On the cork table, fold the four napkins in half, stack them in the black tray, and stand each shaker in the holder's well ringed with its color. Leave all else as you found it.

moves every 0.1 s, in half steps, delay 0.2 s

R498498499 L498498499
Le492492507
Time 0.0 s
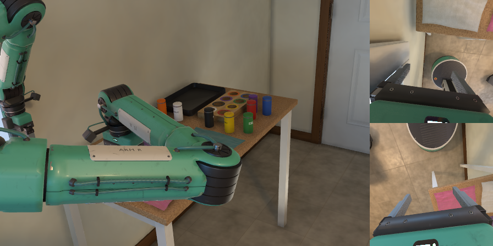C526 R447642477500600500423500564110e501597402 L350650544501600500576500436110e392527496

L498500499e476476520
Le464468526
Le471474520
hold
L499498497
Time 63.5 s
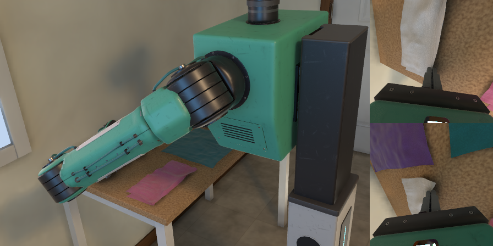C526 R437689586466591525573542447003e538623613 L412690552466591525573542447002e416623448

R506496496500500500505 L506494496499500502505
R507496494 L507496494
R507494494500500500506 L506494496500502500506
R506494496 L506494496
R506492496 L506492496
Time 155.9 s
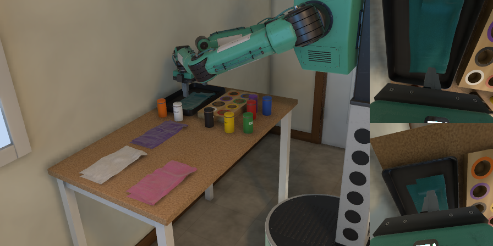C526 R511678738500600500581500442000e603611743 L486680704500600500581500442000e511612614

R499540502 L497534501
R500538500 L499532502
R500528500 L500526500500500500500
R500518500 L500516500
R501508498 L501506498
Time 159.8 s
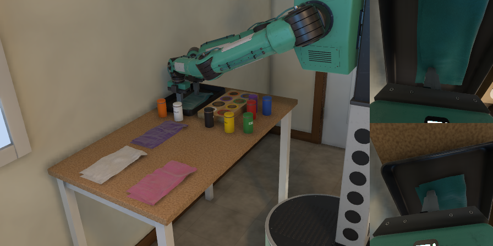C526 R501691743500600501581500442000e589610725 L479691707500600500581500442000e517614624

R498498504 L490498507
R499498502 L490500507
R500498500 L493500506
L497500503
R503498499 L497500501
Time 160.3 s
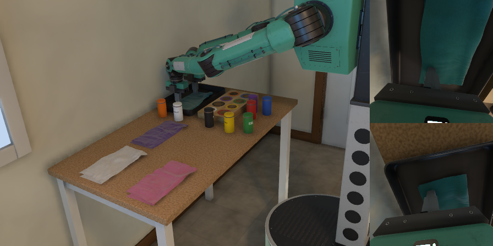C526 R499691744500600501581500442000e585608721 L477691709500600500581500441000e520612629

hold
hold
hold
R505492498 L503494497
R505486498 L503486497
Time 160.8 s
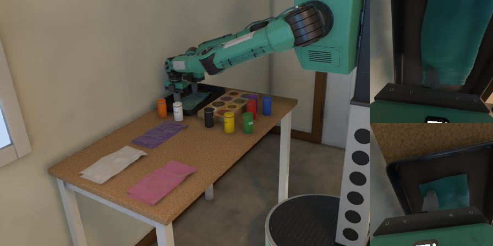C526 R498691744500600501581500442000e584608719 L476691710500600500581500442000e520611631

R505476498 L503476497
R508468497499500502510 L503468497500500500510
R512460492499500502508 L509462495500500500508e487484494
R520458489498500499511 L513458491500500500503e480484482
R527454484e531492547 L522452486
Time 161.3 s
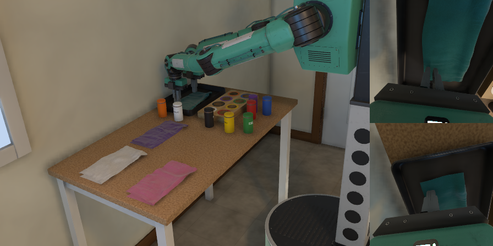C526 R499685744499600500581501442006e589608727 L476686710500600500581500441005e517610627

R534450478500500500510 L529450480500500500506
R541448477 L534450478
R542452475500500500505 L537452477500500500505
R546456470 L541454472
R551456466499500502506 L548456467502500501506
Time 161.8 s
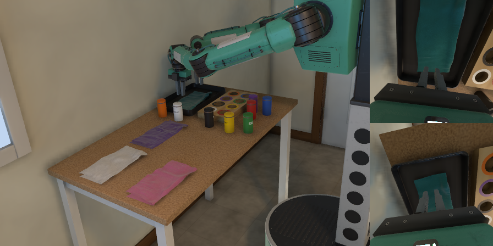C526 R507673739500600501581501442022e601607742 L483673705500600500581500441022e509608615

R558456463501500503500 L557458462503500503500
R565456459501500503506 L563458458501500503506
R563462458501500503500e541496531 L561460457501500503500
R557468462502500501506 L557464460502500501506
R544474470502500501500 L544474470502500501500e491496472
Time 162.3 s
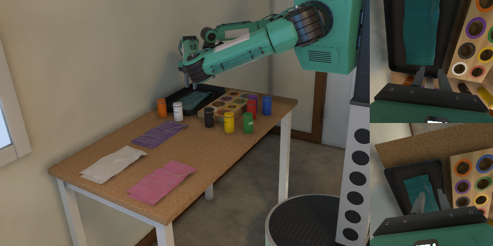C526 R523662729497600502581504442034e614607753 L498662695497600502581503441034e504609601

R530484478501500503500 L530484478502500501500
R514492489 L514492489
L506496496500500500500
hold
hold
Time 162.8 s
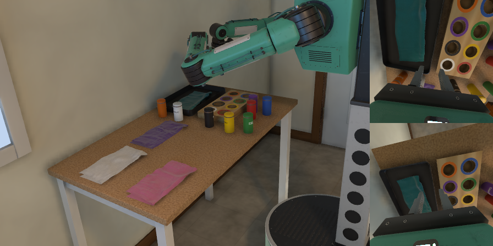C526 R529658725495600503581506442040e619607756 L505658691496600503581505442040e502608595

hold
L503498499
hold
R500498500
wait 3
B500502500
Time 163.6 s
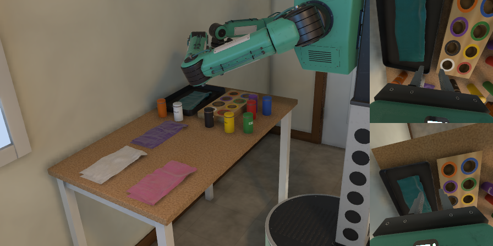C526 R529658725495600503581506442040e619607756 L505658691496600503581505441040e502608596

B500509500
B499520500
B499531499
B498541499
B498550500
B498556500
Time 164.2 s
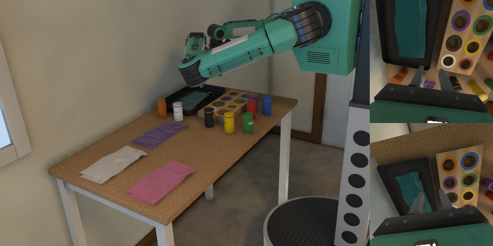C526 R523658715495600503581506442040e612607746 L498658681496600503581505441040e495608585

R501498498 B498561499
B497565499
B497568500
B497570500
B497568499
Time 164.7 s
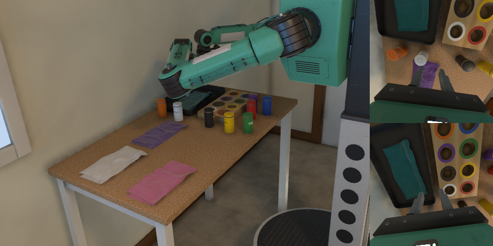C526 R504658688495600503581506441040e594607718 L480658654496600503581505441040e477608558

B498565499
B498561500
B498554500
B498547500
B499537500
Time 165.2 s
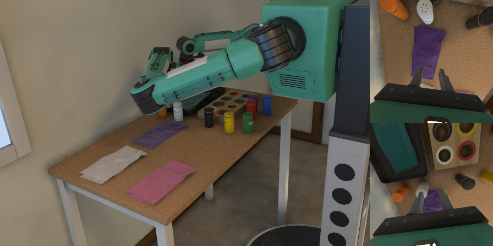C526 R486658662496600503581506441040e575607690 L462658628496600503581505441040e458608531

B499528500
B499518500
hold
hold
hold
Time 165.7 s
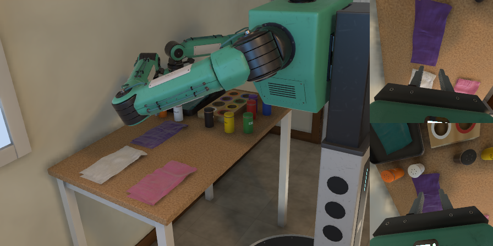C526 R477658648496600503581506441040e568607680 L453658615496600503581505441040e451608520

hold
hold
hold
hold
hold
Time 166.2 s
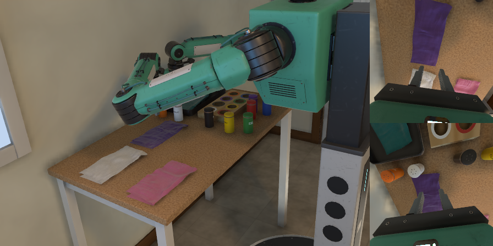C526 R478658649495600503581506441040e568607680 L453658615496600503581505441040e451608520

hold
R502510496498500499500 L503510497498500499500
R503524493497500497503 L503524493497500497503
R505544489 L505544489
R504558486497500497500 L506560487497500497500
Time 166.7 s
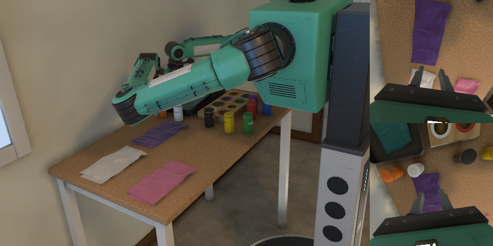C526 R478660649496600502581505441040e568608679 L454660615497600502581504441040e451610520

R505570485497500497500 L506570487497500497500
R502572486497500497500 L506572487497500497500
R503568488497500497500 L505566489497500497500
R504558491499498497500 L506558492497500497500
R504548495499498497500 L504546495497500497500
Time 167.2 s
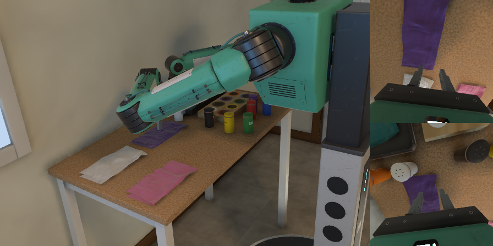C526 R478678645500600499581500441043e567616674 L455679612501600499581499441043e454617519

R503538499497500497500 L503536499499500497500
R503530499497500497500 L501528498499500497500
R501524498497500497500 L501526498497498497500
R501516498 L503518499
R501512498 L503512499
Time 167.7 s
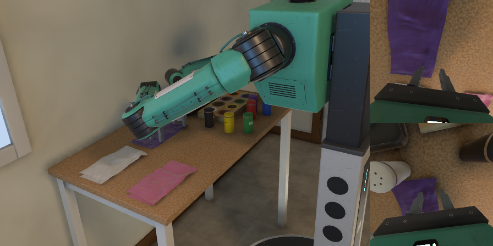C526 R479688645503600498581496442043e566621671 L455689611504600497581495441043e457621520

R502508501 L503508499
R503506499 L503504499
L500502500
hold
R500498500
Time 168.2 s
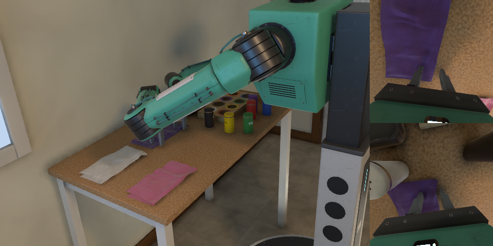C526 R479692645504600497581495442043e566622670 L455692611504600497581495442043e458622520

R497498503 L500498500
R493498506 L499498502
R492498507 L497496503
R490498507 L497496503
R491498505 L497498503
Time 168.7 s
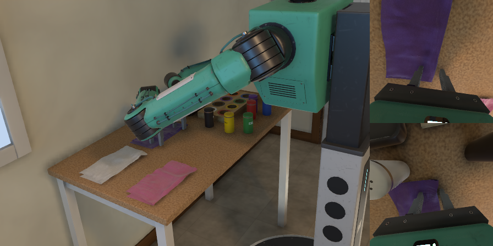C526 R477691646504600497581495442043e565621669 L455692612504600497581495442043e458622521

R494498504 L497498501
R496498505 L497498501
hold
hold
hold
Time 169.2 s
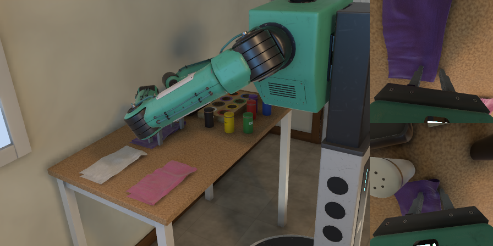C526 R475691647504600497581495442043e563621669 L453692612504600497581495442043e458622522

R502496501505500504500
R503492499507500510497e507494510
R503492497507500510500
R504494495505500509496
R504500495504500506500
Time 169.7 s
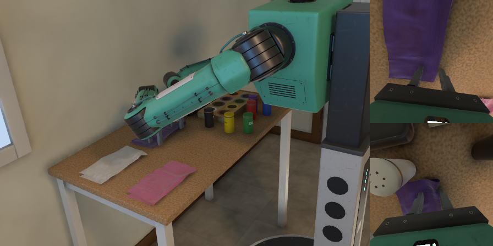C526 R475690647498600501581502442037e565620671 L453692613504600497581495442043e458622522

R503500499505500504495
R502498501503500503500
R500498500503500503495
R500500500503500503500
R501500498503500503500
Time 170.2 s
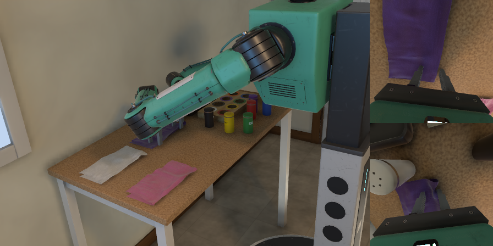C526 R476691647495600504581507442027e567620671 L453692613504600497581495442043e458622522

hold
R503498499501500503500
hold
R503498499500500500495
hold
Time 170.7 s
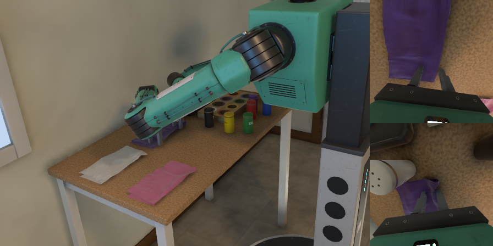C526 R476691647492600505581509442027e568621672 L453692613504600497581495442043e458622522

R500498500
hold
R501498498500500500495
hold
hold
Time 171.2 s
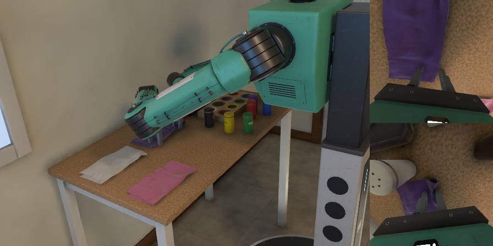C526 R475691647493600505581509442017e567621672 L453692613504600497581495442043e458622522

hold
R500498500500500500493
R499498502
R499498502500500500497
R500498500
hold
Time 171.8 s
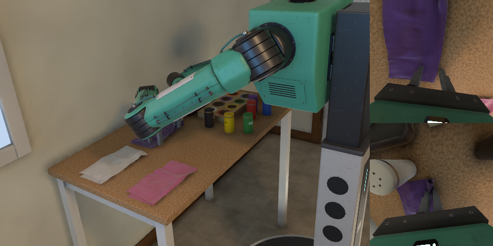C526 R475691647493600505581509442004e567621672 L453692613504600497581495442043e458622522

hold
R500498500
R499498502
hold
hold
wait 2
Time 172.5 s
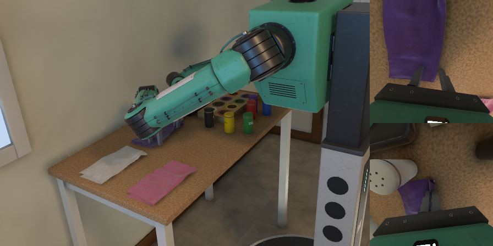C526 R475691648493600505581509442004e567620671 L453692612504600497581495442043e458622522

R500496500 L503494499503500503500
R500490500 L503488499505500504500
R500486500 L503488497506500507500
R500482500502500501495 L505488498507500508500
R500480500500500500500 L507492499505502509500
R498478499 L505496498505500509500
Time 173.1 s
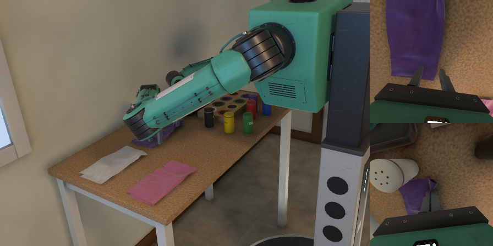C526 R474689648493600505581509442002e567620672 L454690612500600501581501442043e457622519

R497478501498500499500 L508498497506500507500e497498492
R496476500 L508500497506500507500
R495476502499500497500 L507498499506500507500
R495476502 L507500499506500507500
R495476502 L505500498504500506500
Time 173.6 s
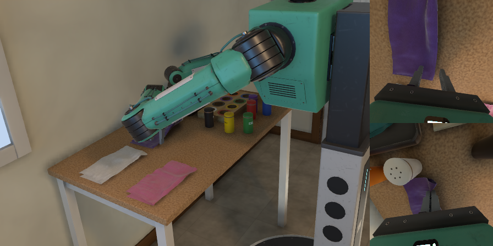C526 R473683648494600504581507442002e565617673 L455690612493600506581509442043e457622516

R495480502498500499500 L505500498503500503497
R497486501 L504500500
R500490500 L504500500501500503500
R502494501
hold
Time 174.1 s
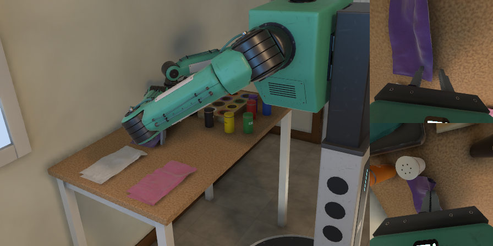C526 R472679649495600503581506442002e564615673 L456690612489599508580513442040e457622515

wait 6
L500498500
hold
hold
hold
L497502501500500500494
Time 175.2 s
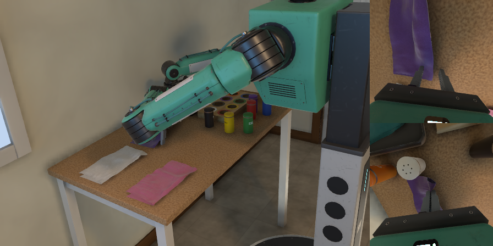C526 R472679649495600503581506442002e564615673 L456690612489599508580514442040e457622515

L494506504500500500489
L493504506
L496502505500500500495
L497500503
L499500502500500500496
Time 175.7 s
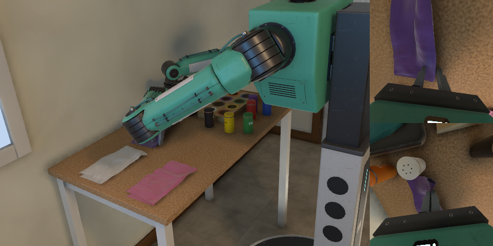C526 R472679649495600503581506442002e564615673 L455691613489599508580514442024e457623516

L499498502
L497498503500500500496
hold
L497498501500500500494
L497498503
